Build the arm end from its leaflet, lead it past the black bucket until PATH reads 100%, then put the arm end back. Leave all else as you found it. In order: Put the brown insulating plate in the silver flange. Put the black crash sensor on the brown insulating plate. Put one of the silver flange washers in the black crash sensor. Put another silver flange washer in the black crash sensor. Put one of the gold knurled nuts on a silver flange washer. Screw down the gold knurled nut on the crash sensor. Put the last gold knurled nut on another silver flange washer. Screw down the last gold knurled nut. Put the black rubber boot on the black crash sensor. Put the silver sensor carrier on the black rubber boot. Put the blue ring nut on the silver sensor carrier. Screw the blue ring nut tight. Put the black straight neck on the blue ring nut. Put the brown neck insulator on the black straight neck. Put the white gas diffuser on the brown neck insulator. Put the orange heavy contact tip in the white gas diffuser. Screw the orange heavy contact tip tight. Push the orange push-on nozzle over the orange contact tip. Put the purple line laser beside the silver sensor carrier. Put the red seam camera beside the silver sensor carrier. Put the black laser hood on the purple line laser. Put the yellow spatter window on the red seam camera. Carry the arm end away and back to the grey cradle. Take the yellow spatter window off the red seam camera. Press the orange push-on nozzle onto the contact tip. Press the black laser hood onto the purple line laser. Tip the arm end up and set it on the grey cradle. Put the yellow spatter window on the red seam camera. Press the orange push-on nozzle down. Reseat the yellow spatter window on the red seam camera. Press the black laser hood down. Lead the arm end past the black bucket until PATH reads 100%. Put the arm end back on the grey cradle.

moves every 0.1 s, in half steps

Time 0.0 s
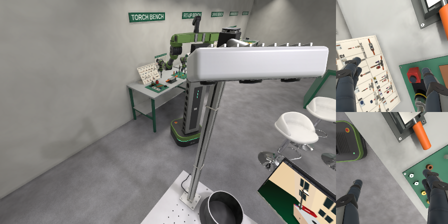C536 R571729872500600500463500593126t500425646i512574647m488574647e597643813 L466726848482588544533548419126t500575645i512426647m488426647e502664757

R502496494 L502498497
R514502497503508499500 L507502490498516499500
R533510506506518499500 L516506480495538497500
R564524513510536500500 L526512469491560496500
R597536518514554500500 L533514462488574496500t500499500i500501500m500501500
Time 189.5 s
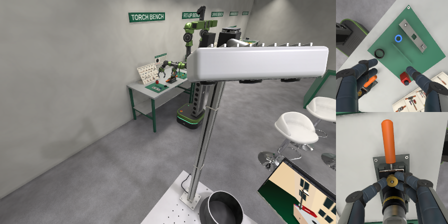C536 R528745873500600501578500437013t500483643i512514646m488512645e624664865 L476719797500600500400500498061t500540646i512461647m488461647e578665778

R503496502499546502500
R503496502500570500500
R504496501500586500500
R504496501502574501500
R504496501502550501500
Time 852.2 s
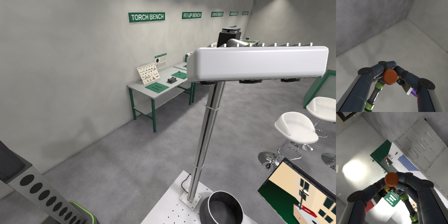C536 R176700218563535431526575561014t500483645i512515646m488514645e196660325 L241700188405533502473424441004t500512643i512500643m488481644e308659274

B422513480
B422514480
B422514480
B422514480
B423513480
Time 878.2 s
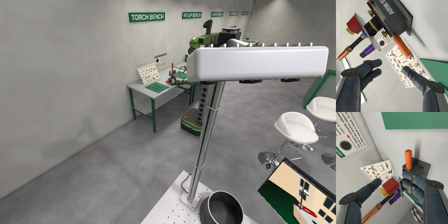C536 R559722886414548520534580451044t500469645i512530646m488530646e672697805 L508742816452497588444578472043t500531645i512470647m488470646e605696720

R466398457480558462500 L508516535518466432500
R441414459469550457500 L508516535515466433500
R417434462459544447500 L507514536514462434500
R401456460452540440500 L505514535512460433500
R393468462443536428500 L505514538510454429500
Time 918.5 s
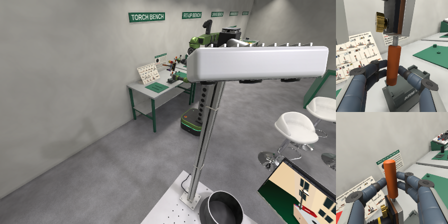C536 R534666858462513592590529533017t500482644i512516646m488516646e650700820 L520728844456511589587529540016t500518644i512485646m488485646e593699730

R479486474527504475500 L531504526525504474500
R479488474526504477500 L529502528526502477500
R479490474524504475500 L531502526524502475500
R478492475523502477500 L531500526523502477500
R480494476523502477500 L532498524523504477500
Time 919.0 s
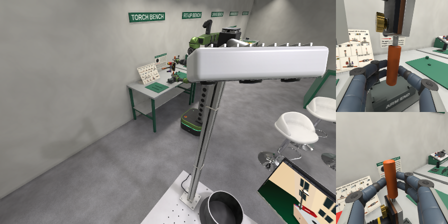C536 R529664852465504594594508534017t500481644i512515646m488516646e643699819 L525729849459504591591507541016t500518644i512485646m488485646e590700732

R480496476523502477500 L529496525523504477500
R482496477523502477500 L529494525522504479500
R480498479522504479500 L528494522522502479500
R482500480521504480500 L528492522522502479500
R482500480521504480500 L528490522521502480500
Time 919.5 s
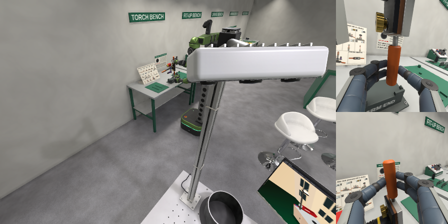C536 R525664848466495594594489533017t500481644i512515646m488515646e638698817 L530729854460496592591488539016t500518644i512485646m488485646e588700734

R484502481521502480500 L528490522519502479500
R484502484521502480500 L528488519518502481500
R486502485518502481500 L526488518518502481500
R486502485517502483500 L525488517517502483500
R487502486516502484500t500528487i500477489m500475487 L523486516517502483500
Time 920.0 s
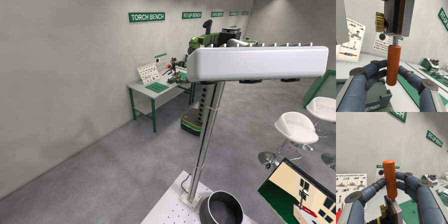C536 R521665844466488593591473530017t500480644i512514646m488514646e635697816 L535727858460491591589471536016t500518644i512485646m488485646e586700736

R489504488515502486500 L521486515516502484500
R494500491511502491500 L518488510
L512492504506502495500
R503496499504502498500
hold
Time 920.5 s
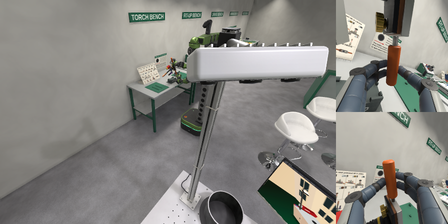C536 R518666842466484593589464527017t500480644i512514646m488514646e633697815 L537726860460487591587463533016t500518644i512484646m488485646e585700738

hold
hold
L503498499t500485494i500512495m500512495
Lt500499500i500501500m500501500
Lt500501500i500499500m500499500
Lt500503500i500498500m500498500
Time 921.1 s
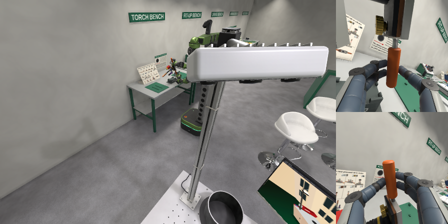C536 R518667842466485593589464527017t500480644i512514646m488514645e633697815 L537725860460487591587463533020t500520645i512483646m488483646e585700738

Lt500503500i500496500m500496500
Lt500506500i500492500m500492500
Lt500507500
Lt500507500m500494500
Rt500529486i500479490m500476488 Lt500505501
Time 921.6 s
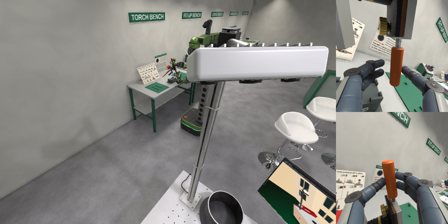C536 R519666843466484593589464526017t500480644i512514646m488514645e633697815 L537726860460487591587463533037t500529645i512475646m488475646e585700738

Li500498501
Lt500499501
Lt500497500i500499500
Lt500496500
hold
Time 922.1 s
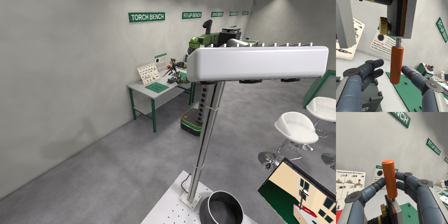C536 R519666843466484593589464526017t500480644i512514646m488514645e633697815 L537726860460487591587463533037t500528646i512474646m488474646e585700738

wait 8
L506498499
hold
hold
hold
hold
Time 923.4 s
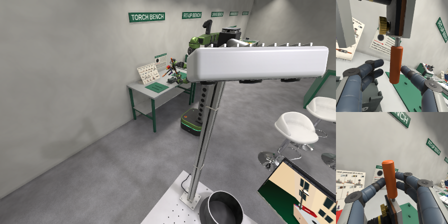C536 R519666843466484593589464526017t500480644i512514646m488514645e633697815 L537726860460487591587463533036t500528646i512474646m488474646e585700738

hold
hold
hold
hold
hold
hold
hold
hold
hold
Rt500530485i500480490m500477488
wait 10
R504492501502500501500 L507494505503500499500
R504492501504500498500 L510492510504500498500
R504492501505500496500 L514488515506500495500
R504492501506500495500 L516488519506500495500
R503492499506500495500 L516486519507500493500
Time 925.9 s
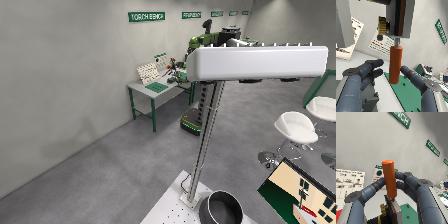C536 R519666843466483592588461526017t500480644i512514646m488514645e633697815 L539725862460486591586460532036t500527646i512474646m488474646e584700739

R503492499505500496500 L515488517506500495500
R503492499504500498500 L514490512
hold
L506496502
hold
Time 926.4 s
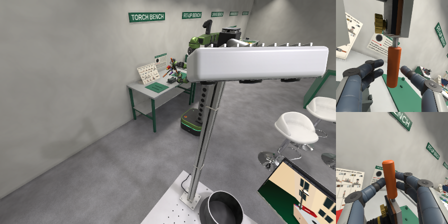C536 R519666843465482592587458525017t500480644i512514646m488514645e633697815 L540723864459485590585457531036t500527646i512474646m488474646e584700740

hold
hold
hold
L505498496t500495500i500504500m500504500
L508498496
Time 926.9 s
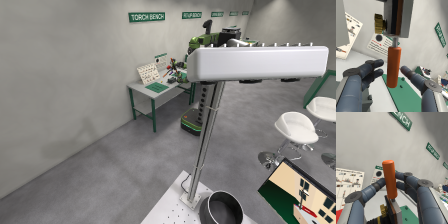C536 R519666843465482592587458525017t500480644i512514646m488514645e633697815 L540723864460485590585457531035t500526646i512475646m488475646e584700740

Lt500495500i500504500
Lt500495500i500504500m500504500
Lt500495500i500504500m500504500
L504496498t500495500i500504500m500504500
Lt500495500i500504501m500504501
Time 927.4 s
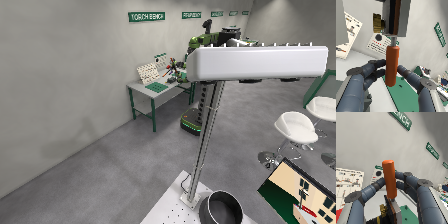C536 R519666843465482592587458525017t500480644i512514646m488514645e633697815 L541723864460485590585457531021t500519646i512480646m488481646e584700740

Lt500499499i500504500m500504500
Lt500494498i500504499m500503499
Lt500482492i500513495m500513495
Lt500470484i500521490m500521490
Lt500468482i500524489m500524489
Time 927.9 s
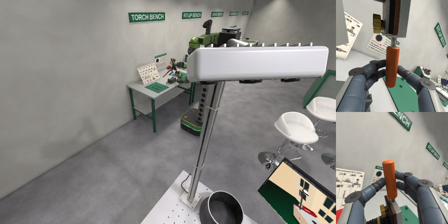C536 R518666843465482592587458525017t500480644i512514646m488514645e633697815 L541723864460485590585457531015t500516645i512483646m488483646e584700740

Rt500531484i500480491m500478489 Li500525489m500524489
R504492498i500479490m500479491 Lt500486492i500514494m500513494
Lt500488494m500513495
Li500513495
Lt500487493i500514494m500513494
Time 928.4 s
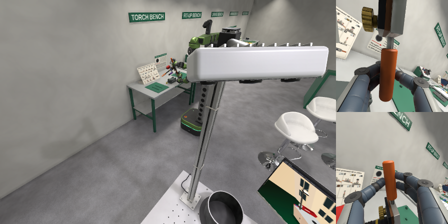C536 R519666843466482592587458524017t500479644i512513645m488513644e633697815 L541723864460485590585457531000t500497637i512496642m488496642e584700740

Lt500486492m500514493
Lt500485491i500515493m500515493
Li500515492
hold
Lt500484490i500516492m500515492
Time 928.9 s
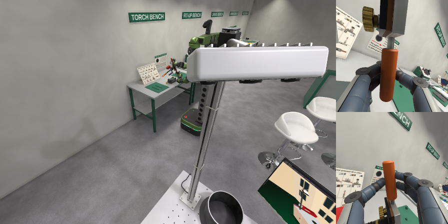C536 R519666843465482592587458524017t500479644i512513645m488513645e633697815 L541723864460485590585457531000t500497638i512497643m488497643e584700740

hold
Lm500516492
Li500516491
Lt500484489i500517491
Lt500483489m500516491
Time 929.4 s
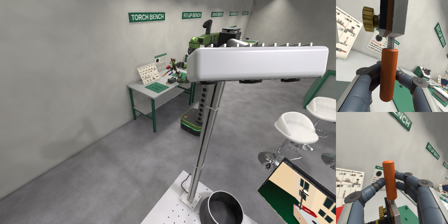C536 R519666843465482592587458524017t500479644i512513645m488513645e633697815 L541723864460485590585457531000t500497639i512497643m488497643e584700740

hold
Lt500488493i500512494m500512494
Lt500497498i500504499m500504499
Lt500501500i500499500m500499500
Lt500502500i500498500m500498500
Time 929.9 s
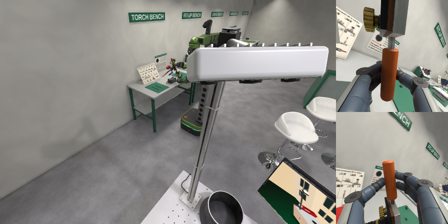C536 R519666843465482592587458524017t500479644i512513645m488513645e633697815 L541723864460485590585457531000t500499639i512495644m488495644e584700740

Li500499499m500499499
hold
Lt500501500
hold
Lt500507501i500496500m500496500
Lt500512504i500493501m500493501
Lt500514505i500492502m500492502
Lt500512505i500493502m500493502
Lt500512504i500492502m500492502
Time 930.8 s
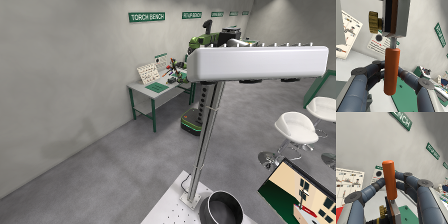C536 R519666843465482592587458524017t500479644i512513645m488513645e633697815 L541723864460485590585457531008t500512643i512487645m488487645e584700740

L501500498t500509502i500493501m500493501
Lm500495501
hold
Lt500505500i500495500m500495500
Lm500495500
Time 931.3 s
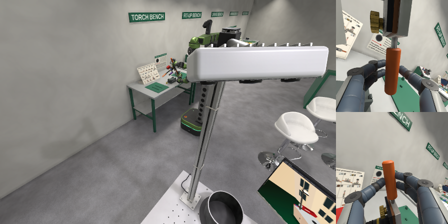C536 R519666843465481592587458524017t500479644i512513645m488514645e633697815 L541724864460485590585457531024t500522645i512480646m488480646e584700740

hold
hold
Lt500504500i500495500m500495500
Lt500504500
hold
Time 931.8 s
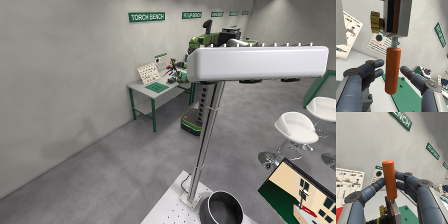C536 R519666843465481592587458524017t500479644i512513645m488514645e633697815 L541724864460485590585457531036t500527645i512474646m488474646e584700740

hold
Lt500502500i500498500m500498500
Lm500499500
Lt500501500
hold
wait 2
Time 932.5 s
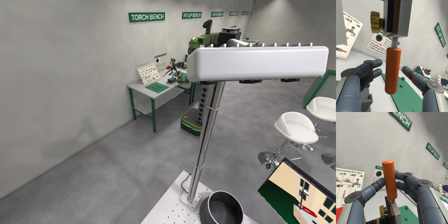C536 R519666843465481592587458525017t500479644i512513645m488514645e633697815 L541724864460485590585457531042t500530645i512471646m488471646e584700740

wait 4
L506498492t500495500i500505500m500505500
L507500486
L512500479
L513500477t500493498i500505499m500505499
L511500481t500499500i500500501m500500501
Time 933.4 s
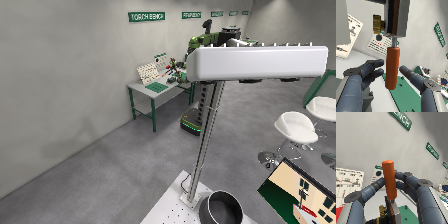C536 R519666843465481592587458524017t500479644i512513645m488514645e633697815 L541724861460485590585457531031t500524645i512476646m488476646e585700738

L510502485i500500501
L507500490m500499500
hold
Lt500501500
Li500500499
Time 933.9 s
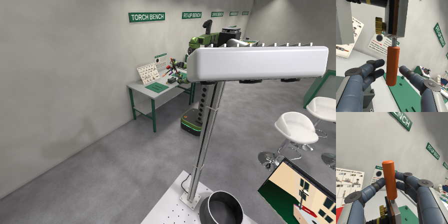C536 R519666843465481592587458524017t500479644i512513645m488514645e633697815 L542724860460485590585457531031t500524645i512476647m488477646e586700736

hold
hold
Ri500480491m500478489
hold
hold
Lt500496500i500504500m500504500
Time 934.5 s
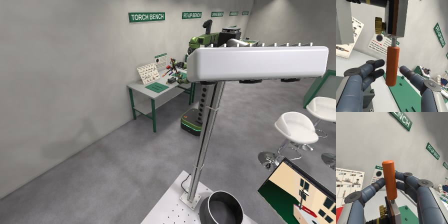C536 R519666843465481592587458524017t500479644i512513645m488513645e633697815 L542724860460485590585457531032t500525645i512476646m488477646e586700736

hold
Lt500496500i500504500
Lt500496500i500504500m500504500
Lt500496500i500504500m500504500
Lt500496500i500504500
Lt500499500i500501500m500499500
Lt500496498i500502499m500502499
Lt500493497i500505498m500505498
hold
Li500506498m500506498
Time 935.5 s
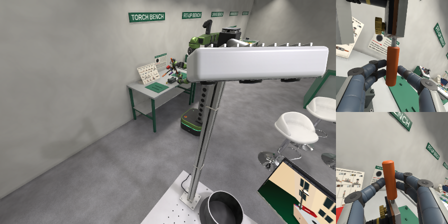C536 R519666843465481592587458524017t500479644i512513645m488513645e633697815 L542724860460485590585457531019t500518645i512481646m488482646e586700736

hold
hold
Lm500505499
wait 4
Lt500490496i500509497m500509497
Lt500485494i500512496m500512496
Li500513496
Lt500485494m500512496
L503498499500500500500
hold
hold
Lt500477489i500519492m500519492
Lt500471484i500524489m500524489
hold
Li500524489m500524489
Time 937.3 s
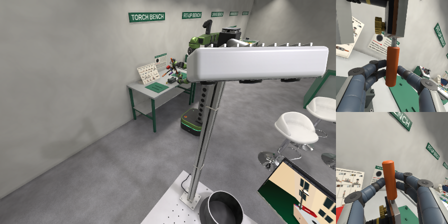C536 R519666843465481592587458524017t500479644i512513645m488513645e633697815 L542724860459485590585457531017t500517644i512482646m488483646e586700736

hold
Lt500472485
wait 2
R509488504495500507500 L499502494497500505500
R514486507492498512500 L494504491492498509500
R518484513487498515500 L487508486488498514500
R521484515485498519500 L487508484484498516500
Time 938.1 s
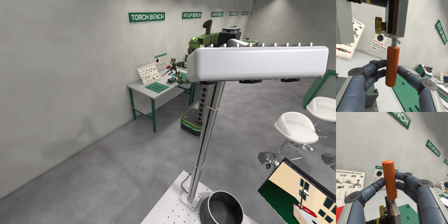C536 R520666844466484593589463527017t500479644i512513645m488513645e634697816 L541725859459487590586462533017t500517644i512482646m488483646e586700735

R523484516485498519500 L485508483483498517500
R525484517484498520500 L484508481482498519500
R526484518484496520500 L480508479482498519500
R526484518482496522500 L480508479481498521500
R527486521481498524500 L479506478481498521500
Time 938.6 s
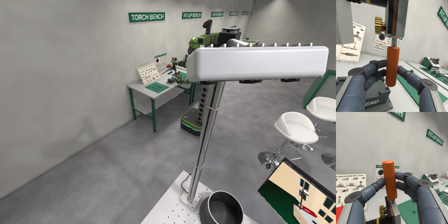C536 R524664847466490593592477532017t500479644i512513645m488513645e638698817 L537727855460492591590477538017t500517644i512483646m488483646e588700733

R527486521481498524500 L479506478480496522500
R528488522478498524500i500481492m500477489 L478506475480496522500
R531490522478496524500 L477504474480496522500
R530490523478496524500 L475502473478498524500
R532492524480496525500i500479490m500479491 L475500473478498524500
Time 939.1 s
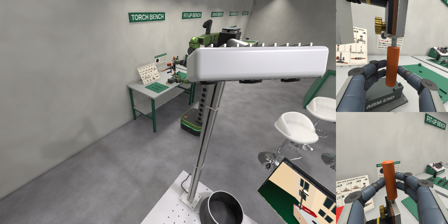C536 R528664851465498594594496535017t500479644i512513645m488513645e642699819 L532729851459498591591496541017t500517644i512483646m488483646e591700730

R532494524479496527500 L475498473478496524500
R533494526477498526500 L475496473477496526500
R533496526476498527500 L473494472477496526500
R532498527476498527500 L473492472477496526500
R532502527476496527500 L473492469477496526500
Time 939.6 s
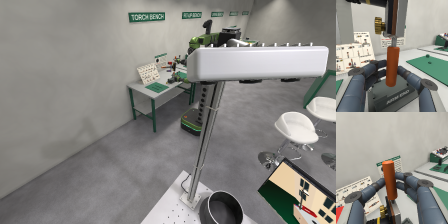C536 R533665856463506593592517536017t500479644i512513645m488514645e648699820 L527728846457505590589516542017t500517644i512483646m488483646e593699729

R532504527476496527500 L473490469475496526500
R532506527476496527500 L473486469475496526500
R532506527478496528500 L472484471475496526500
R532510527478498528500 L472484471476496527500
R531516526476498527500 L472484471476496527500
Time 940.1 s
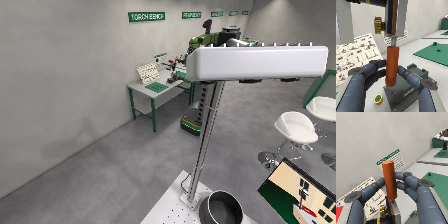C536 R538667861459514590586538534017t500479644i512513645m488514645e656700821 L522727841453511588584538540017t500517644i512483646m488483646e596699727

R529522528476498527500t500531484m500478490 L473488472476496527500
R527528528477496526500 L474492475476496527500
R521522522484498520500 L481494482
L489494488489498512500
R510502507495500507500
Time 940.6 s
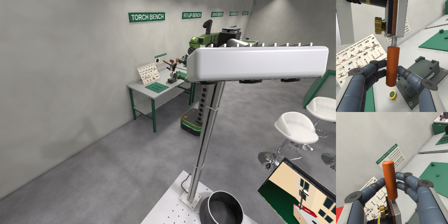C536 R541672865455519587580552530017t500480644i512513645m488514645e662700821 L518726838450515585577553535017t500517644i512483646m488484646e597699727

hold
hold
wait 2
R512512511494500508500 L493500493493498510500
R515530520486498517500 L484502489486498517500t500472486i500524489m500524488
R518550530480498522500 L476508486480496522500
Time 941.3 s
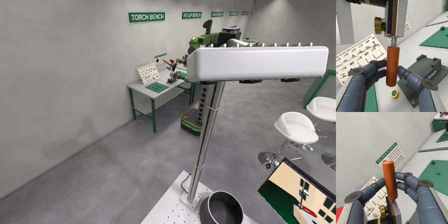C536 R542674866454520586578556529017t500480644i512513645m488514645e664700821 L517727837449516585575557534017t500517644i512483646m488484646e597699727

R519562533477498526500 L473510486477496526500
R518572534476498527500 L472516488476496527500
R515578535476498527500t500530485m500477489 L472518488476496527500
R512582535476496527500 L472520491476496527500
R510586534476496527500 L474522492476496527500
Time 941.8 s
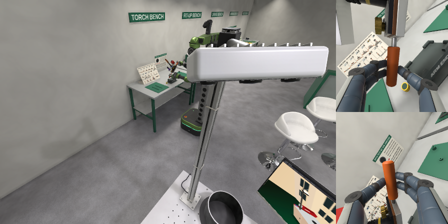C536 R543688872448525582566572520017t500480644i512514645m488515645e669699820 L511730835444520581563573526017t500518644i512483646m488484645e595699728

R509590533476496527500 L475524495476496527500
R509592533477498526500 L473524496476496527500
R507594532477498526500 L475524497477496526500
R506594531477498526500t500529485i500477489m500475488 L477524498477498526500
R504594529477498526500 L478522500477498526500
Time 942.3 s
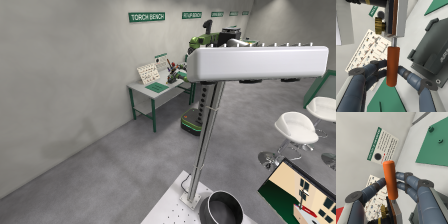C536 R544706878442528577553584510017t500481644i512514646m488515645e670699818 L506736834439523576550585515017t500518644i512484646m488484645e593699729

R502592528477498526500 L480522501477498526500
R502590526478498524500 L483520503480496525500
R500586524478498524500 L483518503481496524500
R501584523478498524500 L485514504481496524500
R501578520480498522500 L488512504480498522500
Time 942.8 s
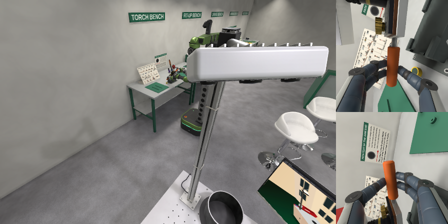C536 R542723882436529571540592499017t500481644i512515646m488515646e665699819 L502742835434523572536593503017t500518644i512484645m488484645e591700731

R500574517480498522500 L489508505481498521500
R500568514482498522500 L492504504482498522500
R500560514482500522500 L492498504484498520500
R500554510484500520500 L495494504484498520500
R502544508484500520500t500527487m500473487 L499488502485498519500m500522490
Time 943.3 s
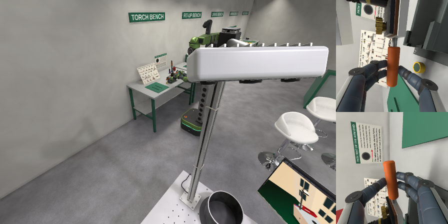C536 R541737886431528567528595488017t500482644i512515646m488516646e658700821 L500744835430523568523597492017t500519645i512484645m488485645e589700732

R502536504486498517500 L500484500486498517500
R503522502489498512500i500474488m500472486 L501484498489498512500
hold
Lt500469484i500521491m500520491
R503498499
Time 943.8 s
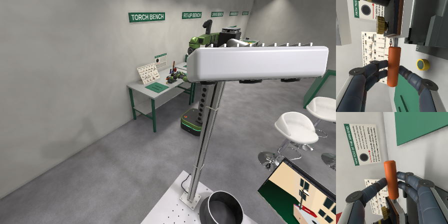C536 R541742886428528564521596482017t500483643i512516647m488517647e655700822 L500742836428522566516598486017t500520645i512485645m488486644e588700733

hold
hold
Rt500524488i500473486m500471484
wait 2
R504500498497502498500 L501500498497502498500
R504506498495502497500 L500506500496502495500
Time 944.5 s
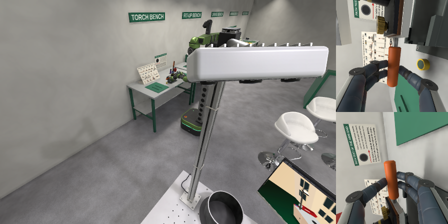C536 R541742886429528564521596481017t500483643i512516646m488517646e655700822 L500742836428522566516598485017t500520645i512485645m488486644e588700733

R504512498493502493500 L500510500493502493500
R504514498493502493500 L500512500494502491500
R504514498491502492500 L499512502491502492500
R502514497491502492500 L497512501491502492500
R502512497491502492500 L497512501491502492500
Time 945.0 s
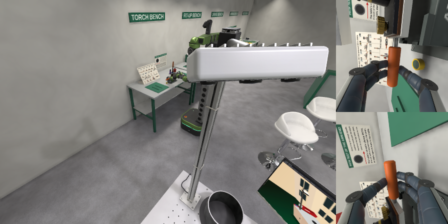C536 R541746886431535564525594476017t500483643i512516646m488517646e655700822 L499746836430528565521596480017t500520645i512485645m488486644e587700735

R502512497493502493500 L498512499492502490500
R502508497495502494500
R504502498t500524489m500470484 L501502498
hold
hold
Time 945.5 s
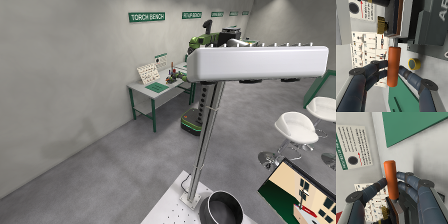C536 R541749886433540563529592472017t500483643i512516646m488517646e655700822 L499748836432534565525594477017t500520645i512485645m488486645e586700737

hold
R504500498 L504500498
R506504499 L504504498t500468483i500520492m500519492
R506508499 L504508498
R506510499 L504510498
